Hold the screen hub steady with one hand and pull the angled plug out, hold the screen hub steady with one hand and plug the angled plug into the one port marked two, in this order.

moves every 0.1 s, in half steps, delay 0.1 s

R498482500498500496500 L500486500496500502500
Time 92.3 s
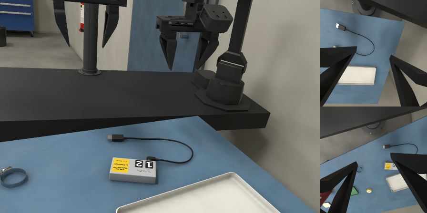C525 R464537388498600500595501531066 L517544397501600501595499531066

R502486496503506494500 L498488496498496504500
R507492491507516493500 L495490489497488506500
R514496483511530489500 L492494481499478508500
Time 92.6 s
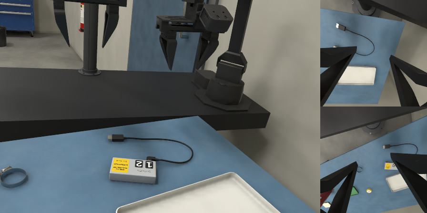C525 R464537388499600500595501531066 L517544397501600501595499531066

R519500476514538485500 L491498473499472508500
R519498474514542481500 L489502471499470508500
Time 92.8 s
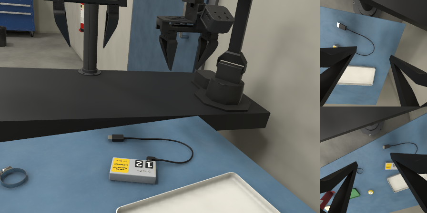C525 R465537388500600503597499524066 L517545397500600502593500536066

R517494476516544480500 L489504471499468508500
R516490478516544480500 L489506471499468510500
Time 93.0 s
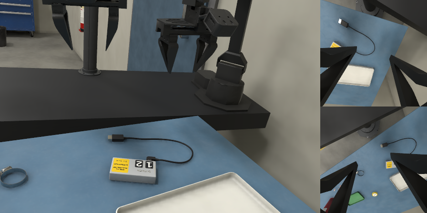C525 R467539385504600507599495512066 L516546395498600503590500544066

R516486478516544478500 L489508469499468510500
R516486478514544477500 L489508469499468510500
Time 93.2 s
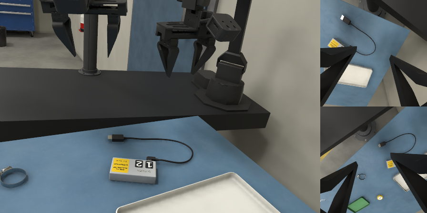C525 R469541383508599511600492499066 L516547393496600504585501552066

R518492478514544477500 L489510469499468508460
R518494478514544479500 L489510471499468508460
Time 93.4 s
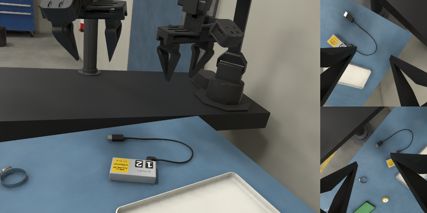C525 R470543381514598514598488486066 L515549391494600504580502560066

R520498478516544480500 L489512471499468508460
R521498476516544480500 L489512471499468510481
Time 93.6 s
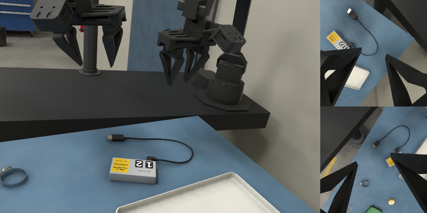C525 R472545379519597516595486473066 L514551389493600504574503567033

R521498476516544478500 L489514469499468510500
R521498476514546477500 L491518471499468508500
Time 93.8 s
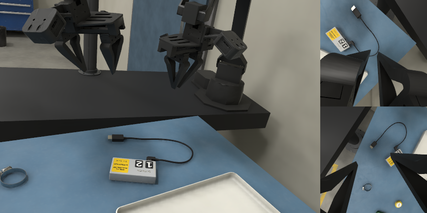C525 R473548378524595518590485460066 L514553387491599504568503573014

R521500476514546477500 L493522473501468508500
R523500476514546479500 L493524475501468508500
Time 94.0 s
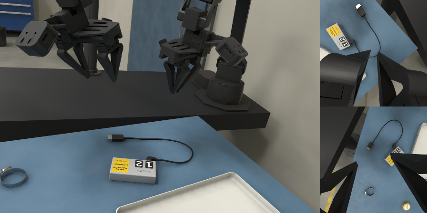C525 R475551376530593519584484448066 L513555385489599504561504579014

R523500476514544479500 L493526475503468508500
R523510474516544482500 L492528477503468506500
